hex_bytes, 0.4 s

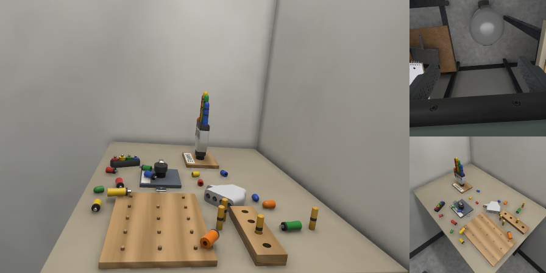R -146 10 123, 0 100 0, -17 0 99, 110. Base. Camera 281, 2 20 98, 100 -10 0

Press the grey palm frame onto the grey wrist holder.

80080080080080080000080085C800
